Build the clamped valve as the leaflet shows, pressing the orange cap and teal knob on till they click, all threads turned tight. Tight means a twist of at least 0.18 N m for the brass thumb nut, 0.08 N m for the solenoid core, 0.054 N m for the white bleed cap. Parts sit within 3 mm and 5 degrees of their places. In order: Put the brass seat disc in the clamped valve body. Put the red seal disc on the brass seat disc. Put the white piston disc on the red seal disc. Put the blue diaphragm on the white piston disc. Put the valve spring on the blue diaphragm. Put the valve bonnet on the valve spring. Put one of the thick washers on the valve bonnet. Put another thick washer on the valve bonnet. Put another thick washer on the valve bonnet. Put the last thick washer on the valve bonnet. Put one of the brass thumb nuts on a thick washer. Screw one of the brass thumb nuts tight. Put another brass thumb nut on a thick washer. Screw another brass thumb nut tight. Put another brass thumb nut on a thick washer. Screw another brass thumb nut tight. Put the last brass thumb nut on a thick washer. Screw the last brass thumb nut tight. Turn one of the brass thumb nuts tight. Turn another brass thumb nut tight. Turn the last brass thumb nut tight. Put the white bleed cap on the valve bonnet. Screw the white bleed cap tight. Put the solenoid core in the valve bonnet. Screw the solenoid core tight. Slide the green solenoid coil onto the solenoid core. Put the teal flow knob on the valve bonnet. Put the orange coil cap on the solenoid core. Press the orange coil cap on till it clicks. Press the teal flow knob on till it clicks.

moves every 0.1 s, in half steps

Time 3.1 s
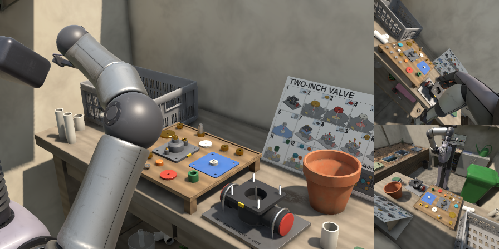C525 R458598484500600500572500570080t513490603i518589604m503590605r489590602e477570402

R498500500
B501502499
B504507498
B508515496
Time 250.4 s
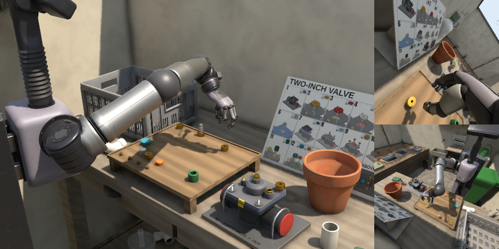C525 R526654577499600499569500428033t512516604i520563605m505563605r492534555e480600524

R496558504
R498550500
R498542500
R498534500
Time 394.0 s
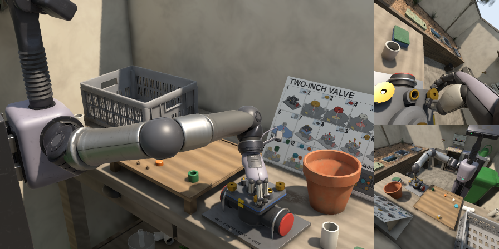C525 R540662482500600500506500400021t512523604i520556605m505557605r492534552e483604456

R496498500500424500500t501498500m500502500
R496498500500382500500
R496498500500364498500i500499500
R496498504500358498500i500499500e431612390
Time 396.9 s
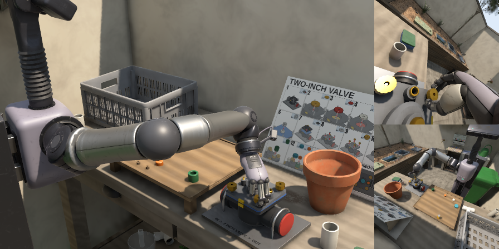C525 R539662482500600500527500404024t512521604i520558605m505558605r492534552e481604454

R496498500500364500500t500499500m500501500
R496500502500358498500
R498498506500358498500
R498498506498358496500e430662424
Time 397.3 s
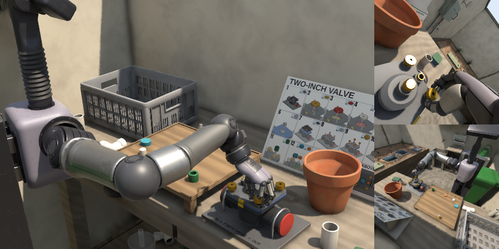C525 R539662482499600501585502448025t512520604i520558605m505559605r492534552e471616437

R498498504498364496500t500503501i500497501m500495500r500500503
R498498498498402496500t500504501
R498498496498452496500t500505500i500496500m500499499
R498498500498518498500t500504499i500498499m500498499
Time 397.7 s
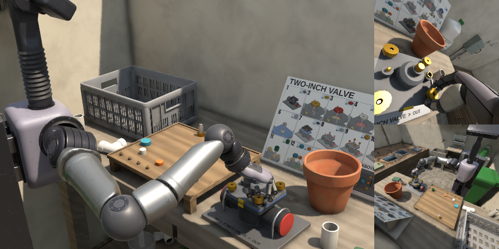C525 R539662482500600501600500494021t513523605i520556606m505557606r492534555e463635431

R498498502498574500500t501511496i499495498m500494497r500500498
R500498502500612502500t501516495i499493498m500491497
R500498502500632500500t502512496i499494498m500493497r500500497
R500498502500640500500t502512496i499493498m499492497
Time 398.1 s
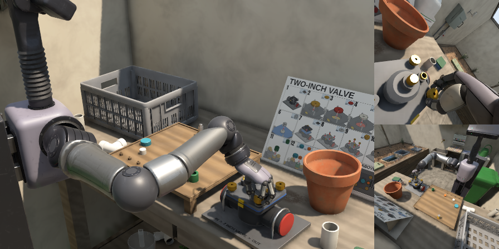C525 R539663482499600501582501443019t512524604i520556605m506556605r492534553e470622435

R500496502498642498500t502515496i498492498r500500498e572390601
R500496502498644500500t502517495i498492498m499491497r500500498
R498496504498636500500t501514496i499494498m500494498
R498496504498602500500t500505499i500498500m500498500r500500501e541462581
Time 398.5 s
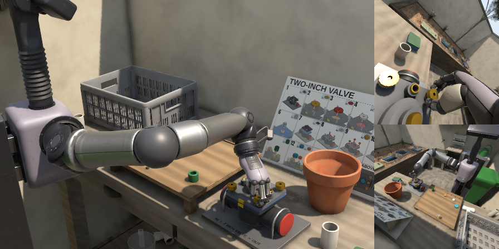C525 R539663482499600501521501402019t512523604i520555605m505555605r492534551e480606451

R498496504498556498500t500499500i501501500m500501500e519470549
R498496502500484498500t501498500i500503500m500502500
R496498500500424498500t501498500i500503500m500503500
R496498500500382498500
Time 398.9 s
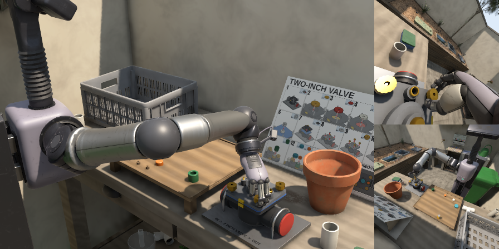C525 R539662482500600500527500404024t513521604i520558605m505558605r492534552e481603454

R496498500500364498500
R496498504500358498500e433616390
R498498506500358498500
R498498504498358498500t500500499e429658422
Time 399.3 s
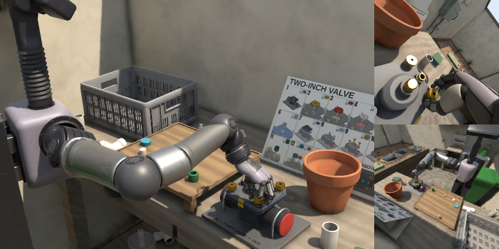C525 R539663482499600502585502448025t513521604i520559605m505559605r492534552e471617437

R500498500498366496500t500505500i499496500m500496500r500500503
R498498498496402496500i499495500m500495500
R498498496498452496500t500503500m500495500r500500503
R498498500498518498500t499503499i500499499m500499499
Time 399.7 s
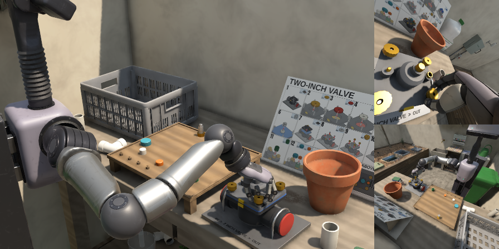C525 R539662482500600501600500494021t513522605i520556606m505556606r492534555e463634431

R498498502500574500500t500510497i499495499m500496498r500500499
R498498502500612502500t501518494i499492497m500493496r500500497
R500498502500632500500t502518494i499491497m500491496
R500498502498638500500t501512497i499493498m500493498r500500498e575376585
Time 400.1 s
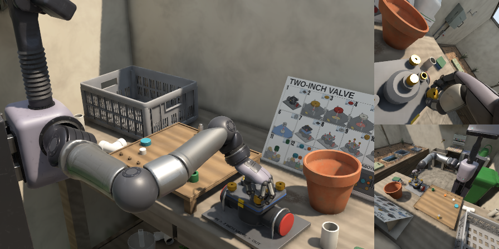C525 R539663482499600501582501442018t513524604i520555605m505556605r492534553e470622435

R500496502498642500500t502513496i499493498m500493498r500500498
R500496502498642500500t502516495i499492498m500492498r500500498
R500498502498636498500t501513496i499494498m500494498
R498498502498602498500t500505499i499498499m500498499r500500501e541462579
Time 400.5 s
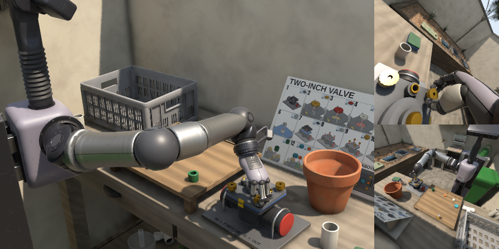C525 R539663482500600501521501402019t512524604i520555605m505555605r492534551e480607451

R498498504498556498500t500499500i500501500m500501500
R498496502500486498500t500498500i500503500m500502500e492482498
R496496500500424500500t501497500i500503500m500503500
R496498500500382500500
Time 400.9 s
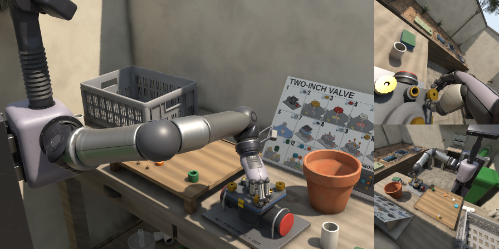C525 R539662482500600501527500404024t512521604i520558605m505559605r492534552e481604454

R496498500500364500500i500501500m500501500
R496500502500358498500e430612392
R498498506500358498500
R498498506498358496500e427660421
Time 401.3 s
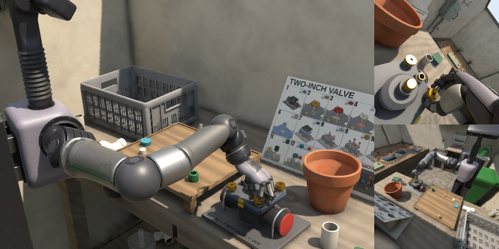C525 R539663482499600501585502448026t513520604i520558605m505559605r492534552e471617437

R498496504498364496500r500500501
R498498498496400496500t500499500i500501500r500500502
R498498496498442496500r500500502
Rr500500502
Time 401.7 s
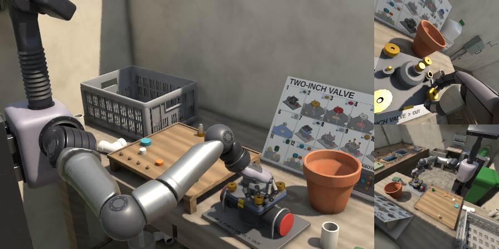C525 R539662482500600501600500497027t513519604i520559605m505559605r492534554e463635431

R500498502
hold
Rm500501500
Rt500504500i500498500m500496500
R498498502500502500500i500497500m500495500
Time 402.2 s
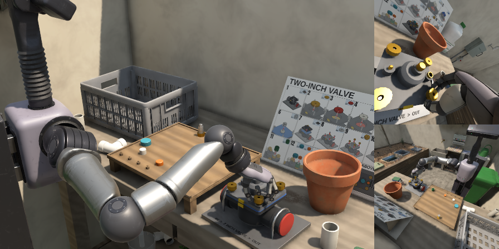C525 R539662482500600501600500499024t513521604i520558605m505558605r492534555e462636431

R498500502500510500500t500504500m500495500
R498500502500544500500t500501501i500497501m500499500
R498500502500582502500t500499500i499497500
R498500504500614502500t500501500i499501500m500498499
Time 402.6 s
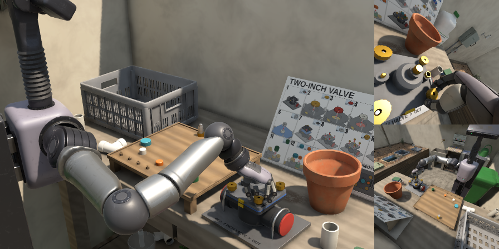C525 R539663482500600501597501474022t513522605i520556605m505557606r492534555e465632431

R500498502498632500500t500508498i499497499m500494498
R500498502498640500500t501516495i499494498m500491496r500500498e573374583
R500496502498642498500t502519494i499491498m499489496
R500496504498642498500t502516495i499494498m499492497r500500497
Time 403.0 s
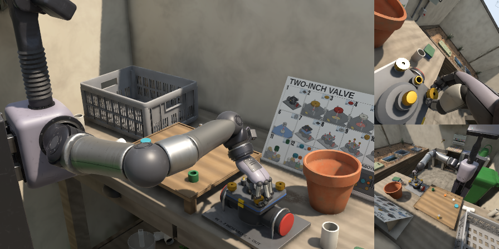C525 R539663482499600501555501416018t513524604i520555605m505555605r492534553e475612442

R500496504498636498500t501512497i499495499m500494498
R498496504500602498500t500504499i500499499m501498499r500500501e541458581
R498496504500556498500t500499500i500501500m501501500
R498496502500486498500t501498500i500503500m500502500e490480497
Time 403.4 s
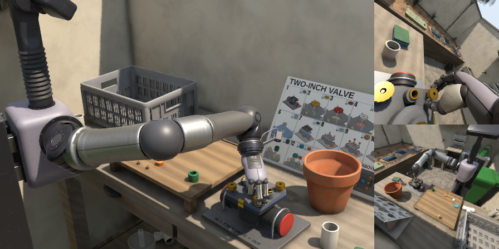C525 R539663482500600500506500400021t512522604i520557605m506557605r492534554e483605456

R498496500500424500500t501497500i500503500m500502500
R496498500500382500500
R496498500500364500500i500500501
R496500502500358498500i500499500e431612390
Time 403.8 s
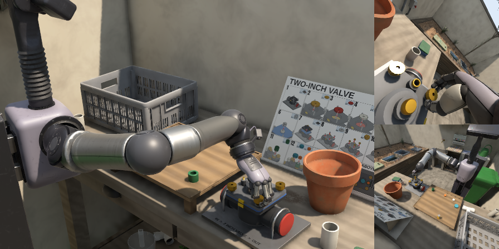C525 R539663482499600501560501420026t512520604i520559605m506558605r492534554e477607446

R498498506500358498500
R498498506498358496500m500501500e430660424
R498496504498366496500t500504500i500497500m499495500r500500502
R498498498496402496500m499497500
